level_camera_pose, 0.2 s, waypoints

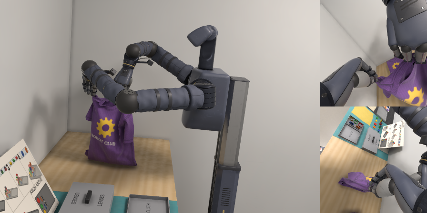R -142 343 1779, -1 93 38, -33 36 -87, 0, tips 15 37 125, 20 52 126, 4 48 126, -13 47 122, -28 49 109. L -292 344 1767, -1 93 37, 16 37 -92, 0, tips 14 -45 125, 19 -56 127, 4 -45 124, -13 -47 121, -28 -49 110. Base. Camera 1536, 2 21 98, 100 -9 0
R465586695499593538467536413000t500500500i500500500m500500500r500500500l500500500 L427586692499593537516537408000t500500500i500500500m500500500r500500500l500500500 B500500500

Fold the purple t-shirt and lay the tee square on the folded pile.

Rt503523491i500488495m501493496 Lt503478491i501518493m501504498
